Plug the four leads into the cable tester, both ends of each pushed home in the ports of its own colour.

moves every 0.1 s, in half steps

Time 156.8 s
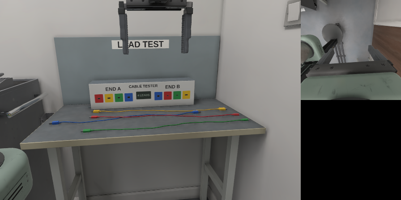C516 R502505350500600500599500510110e419419324

hold
B500500497
B500500488
B500500476
B500500464
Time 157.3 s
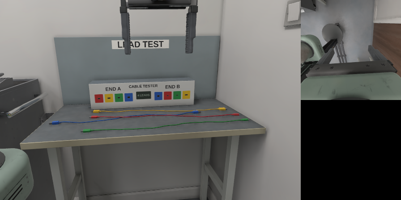C516 R504505346500600500600500505110e420419324

B500500454
B500500445
B500500437
B500500432
B500500428
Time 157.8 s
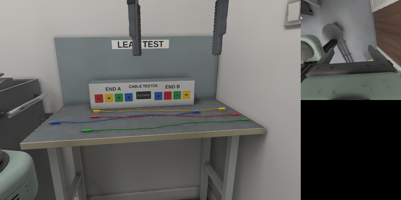C516 R509505323500600500598500482110e422419321

B500500425
B500500425
B500500427
B500500430
B500500436
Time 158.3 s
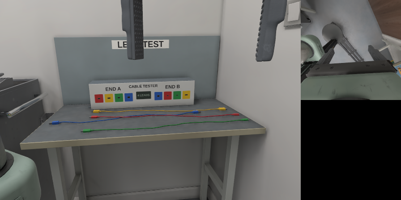C516 R508505294500600500589500455110e425419317

B500500443
B500500451
B500500461
B500500472
B500500484
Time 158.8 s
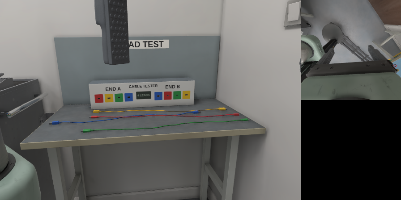C516 R505505279500600500581500441110e426419315

hold
hold
B500500500
R500506500
R500518500e500518500
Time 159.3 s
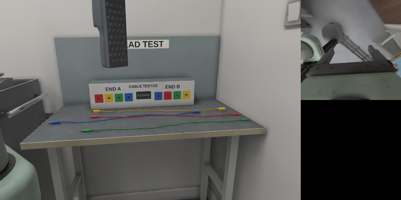C516 R504506279500600500581500441110e426419314

R500532500e500536500
R500542500e500542500
R500550500e502540498
R500548500e502540498
R500540500e500540500
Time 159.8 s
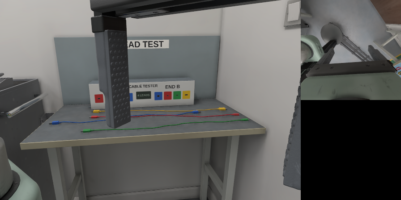C516 R504518279500600500581500441110e426430314

R500538500e500540500
R500540500e500540500
R500540500e500540500
R500538500e500540500
R500536500e500540502
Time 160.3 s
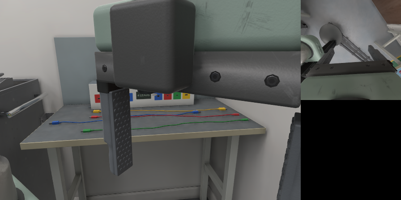C516 R504530279500600500581500441110e426441314

R500528500e498540502
R500514500e496528502
hold
hold
hold
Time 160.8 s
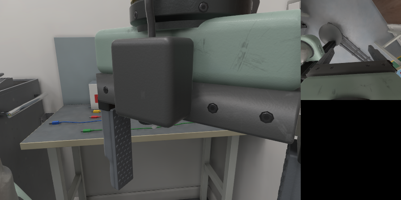C516 R504532279500600500581500441110e425447315

hold
R500502502
R503502510500498500500
R506502523502494498500
R510504541504488498500
R514504560504484498500
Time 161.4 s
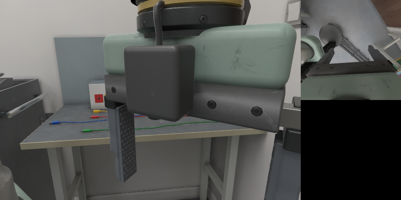C516 R506533284501600502584500445110e425447315

R518506580504480496500
R521506595506476497500
R522506599508474497500
R522506599508474497500
R520506601508474497500
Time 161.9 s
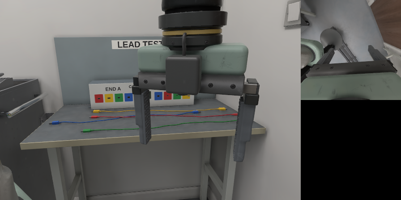C516 R511534309503600508594500466110e425447318

R518506602508472497500
R512508602508472497500
R506508603508474499500
R502506603508474499500
R498506602510474499500
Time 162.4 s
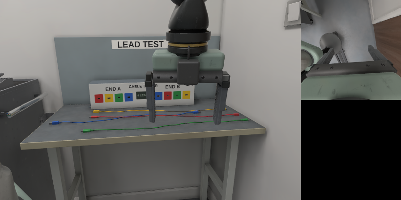C516 R515536338501599516600500491110e429447319

R492506602510474499500
R488506601508474501500
R482506601508474501500
R480506600510474501500
R474506598508476501500
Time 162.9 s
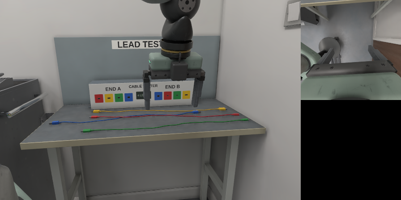C516 R511538367496597524599500517110e435448322

R470506595508476501500
R464506597508476503500e527506507
R460506594508476503500
R459506590508476503500
R453504592508476503486
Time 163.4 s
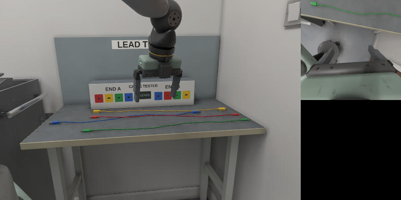C516 R501540394488595528592500540110e442450325

R451504590508478503500
R449506587508478503471
R449506587506478505500
R447504587506478505485
R447504587506478503500
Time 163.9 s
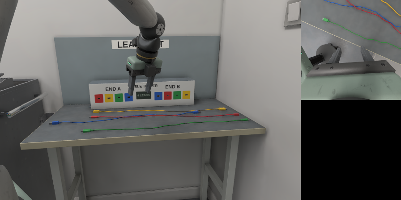C516 R486541419478593530581500559060e451454332

R449504585506478505500
R454506576506482505500
R464504561506484503500
R474500542504488502500
R485502525502494502500
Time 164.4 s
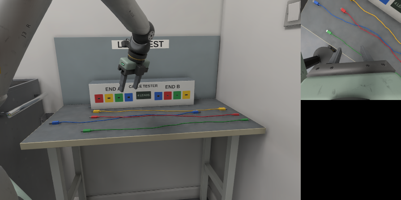C516 R475542438470591529570500572060e458459342

R493500511
R498500504
hold
hold
R493504505500496500500
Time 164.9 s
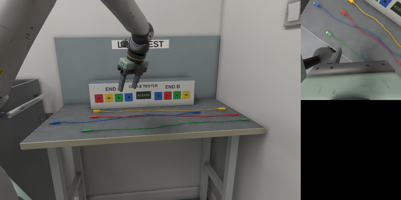C516 R474542439469591529569500572060e459460343

R483510510500492500494
R470520521500486500500
R455528530500478500493
R439538542500472500500
R431544549500468500493
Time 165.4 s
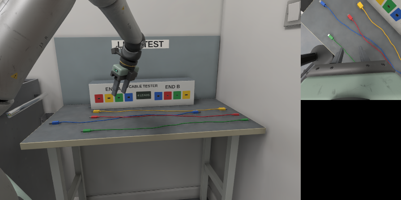C516 R464549446465591524556500583047e462464351

R427548551500464500500
R425548551500464500493
R425548551500464500500
R424548553500464500500
R427546551502464500500
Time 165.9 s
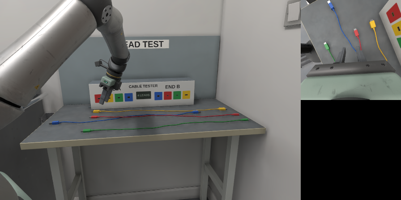C516 R441563462458591508520500598033e464477371

R429544549502466500500
R439540542500470500500
R450534533500476498500
R468522523502484498500
R480512514500490500500
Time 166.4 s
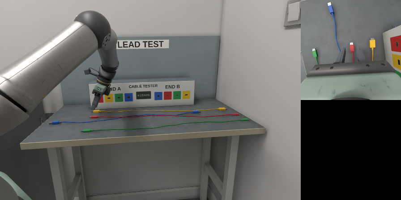C516 R427572472458591499497500600033e460490386

R491504507
hold
hold
hold
R500514500502500500500
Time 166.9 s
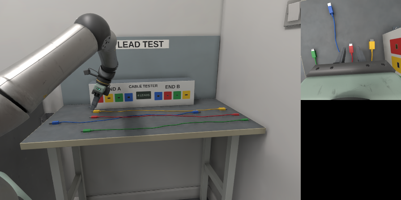C516 R427573473458591498496500600033e459491388

R500528498502498500500
R500540498
R500544500500498502500
R500538500
R500524500
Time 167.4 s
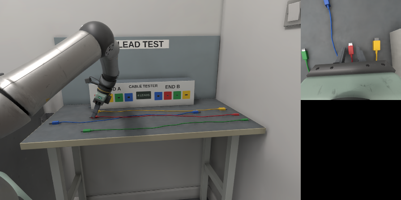C516 R427583472457590498494500600033e461496390

R500512500
hold
hold
R500498500500500500467
hold
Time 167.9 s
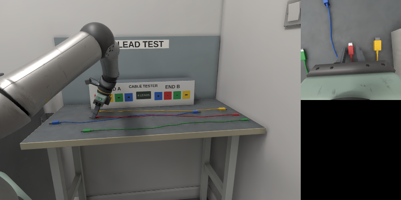C516 R427584472457590498494500600017e461497390

R500500500
hold
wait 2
R500488500
R496476500
R475466506
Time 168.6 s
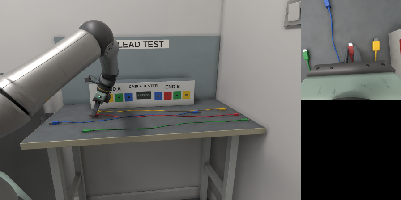C516 R426580472457590498494500600015e460495390

R451466511500502500500
R426478515500506500500
R412492519500508500500
R407502521500506500500
R414508519500506500500
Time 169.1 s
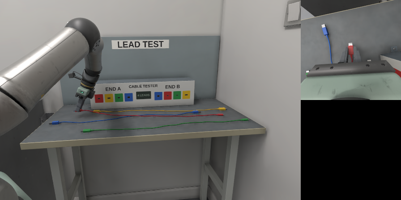C516 R404577477458591500499500600015e450493394

R438520514
R465532509500502500500
R486532503500502500500
R494524499
R500512500
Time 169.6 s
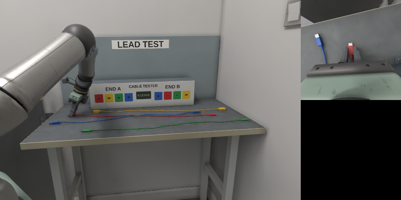C516 R396584479458591501501500600015e445497398

hold
hold
R500502500500500500516
hold
hold
hold
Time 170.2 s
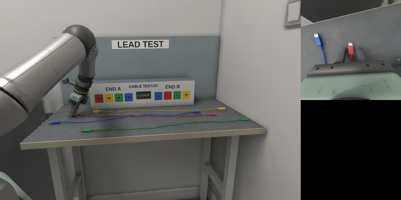C516 R397584479457591501501500600031e445497398

R500492500
R502480500
R510466501500506500500
R524456504500514502500
R542464506500522504500
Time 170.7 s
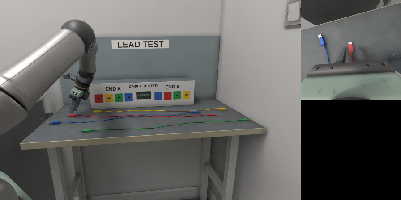C516 R399577479457590503507500600031e446493396

R557484510502530504500
R565498511502534504500
R567500509502536504500
R567500509502536504500
R569500511502536504500
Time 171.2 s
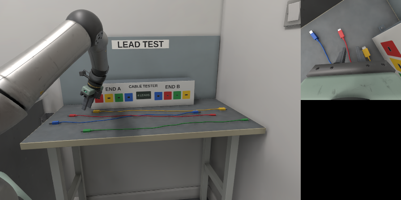C516 R417575482457588518538500592031e454488389

R569500511502536504500
R569500511502536504500
R569500509504534504500
R567498509504534504500
R571498509504536504500
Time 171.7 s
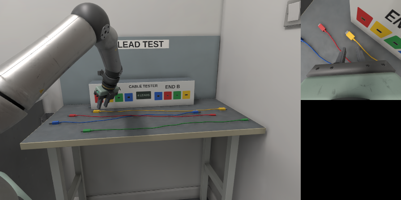C516 R436575485462586534567500574031e460486383

R569500511504536502500
R569500511504536502500
R569500509504536502500
R573500509504536502500
R571500509504536502500
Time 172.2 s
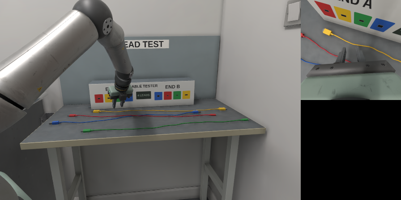C516 R456575487475583549589500546031e463484379

R571500509504534500500
R571500509504534500500
R571500509506536501500
R572498507506536501500
R572498507504536500500
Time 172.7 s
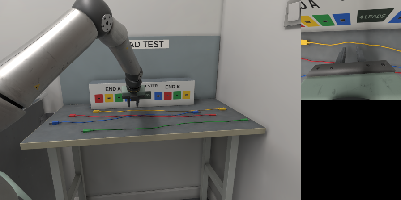C516 R477575489492581558599500513031e462483378

R574498507504536500500
R574500507506536501500
R572500505504536498500
R572500505504536498500
R572500507504536498500
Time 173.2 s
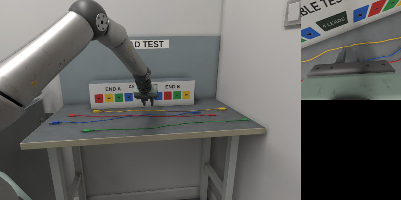C516 R497574491513578561598500479031e458484383

R576500506504536498500
R572500505504536496500
R574500503504536496500
R572500503504536496500
R574498501504536496500
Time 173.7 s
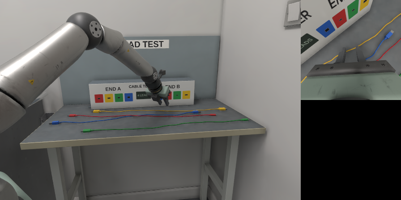C516 R518575492535575556584500446031e452491392

R572498503504536496500
R572500503504536496500
R572500503502536496500
R568500501502534496500
R560500500502532496500
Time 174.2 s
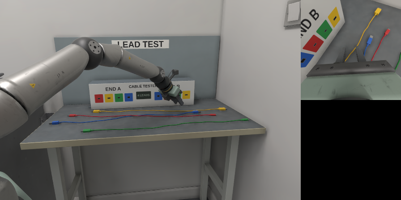C516 R538574493554572543562500421031e449507402

R548500501502524496500
R530502501502516496500
R516498500
R506500499500502500500
hold
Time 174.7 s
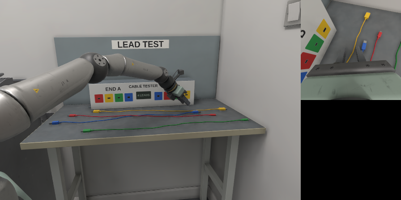C516 R546574493561571536550500414031e452517404

hold
hold
R498510502500502500500
R498520502500504498500
R498534500498504498500
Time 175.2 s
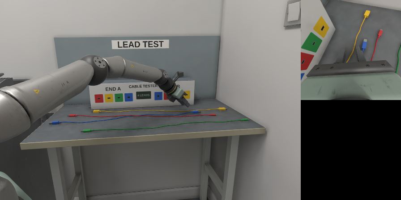C516 R545577493562570535549500413031e451519405

R500540500500504500500
R500534500500504500500
R500522500
R498510500
hold
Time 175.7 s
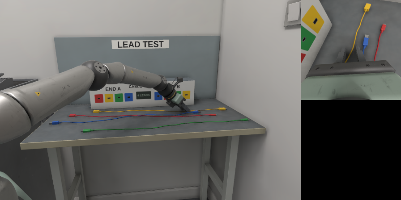C516 R545583493563570533547500412031e451523406

R500504500
R500504500500500502475
hold
hold
hold
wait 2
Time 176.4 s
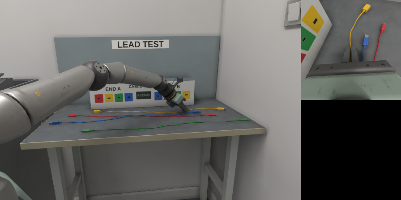C516 R545583493563571533547500412003e451523406

R490502499500502500500
R476498498500504500500
R454496495498510500500
R439494492500514500500
R429496491500516500500
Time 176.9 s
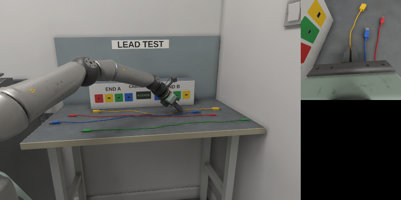C516 R536583492565570529541500409003e441519408

R425498488500518500500
R425500490500518500500
R425500490498516500500
R425500490498516500500
R423500488500518500500
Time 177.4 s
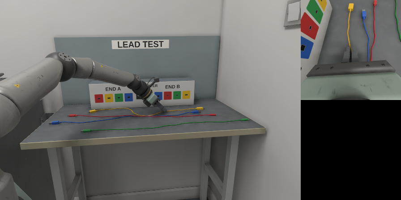C516 R515583489569570518526500403003e420516411

R423500488500518500500
R427500491500518500500
R429500491498516500500
R435500491498514500500
R452500493500512500500
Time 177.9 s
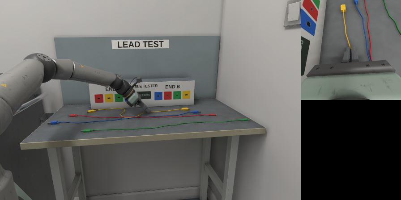C516 R495582487571570507510500401003e404517411

R470500495500508500500
hold
R496500500
hold
hold
hold
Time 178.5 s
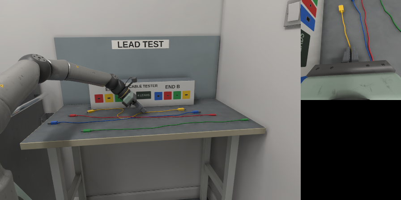C516 R491582486571570504507500400003e401518410

R500500500500500500520
hold
hold
hold
R502498500
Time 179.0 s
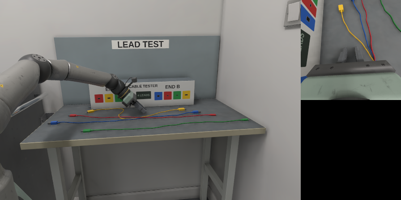C516 R491582486571570504507500400023e401518410

R502486500
R506474503
R523460506500496498500
R547456511500492496505
R575470518501488494500
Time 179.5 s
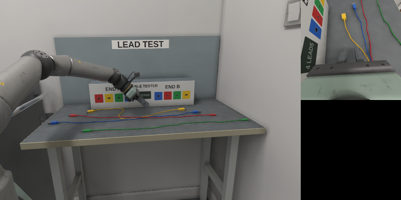C516 R496574487572569507510500400028e405514410

R592490523501486492505
R600498524503484492500
R598496524503484492503
R600496524503484492500
R596496524503484492500
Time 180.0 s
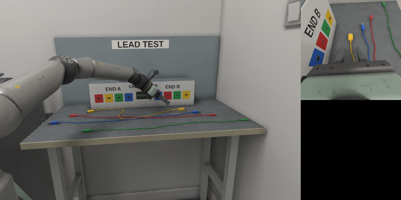C516 R523572494575564518524500403036e426519411

R586498521503486492500
R572498519503488492500
R549500513503490494500
R527498507
R512498505
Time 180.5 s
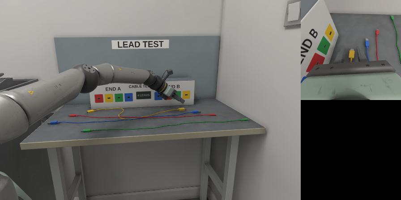C516 R540572498576559526533500406036e443527409

hold
hold
R498502500
R500512500500498500500
R502524502
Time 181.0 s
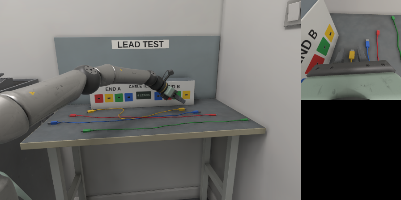C516 R541573498576559527533500406036e443527409

R502538500500498500500
R502544500
R500536502
R502526500
R500510500
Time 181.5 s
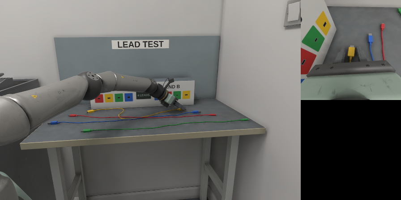C516 R541583498576559527534500406036e444533410

R498502500500498500500
hold
R500500500
hold
R500500500500500500463
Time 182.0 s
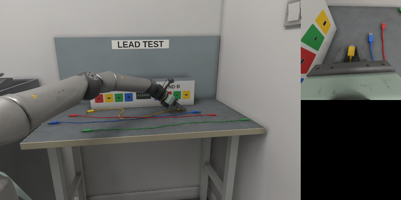C516 R541583498576559528535500406036e444532410

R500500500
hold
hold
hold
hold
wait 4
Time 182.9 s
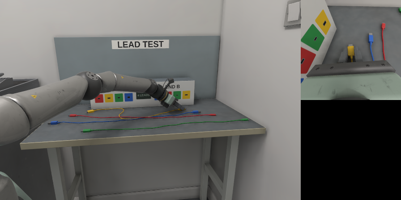C516 R541583498576559528535500406019e444532410

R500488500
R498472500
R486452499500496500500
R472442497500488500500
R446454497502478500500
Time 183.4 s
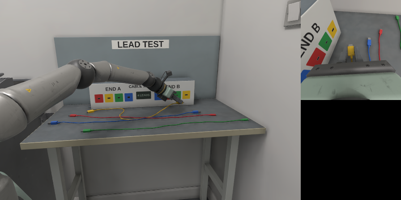C516 R537572498574559534541500409021e439522410

R422480494500470500500
R408494495500466500500
R408496493500466500500
R408496493500466500500
R408496493500466502500
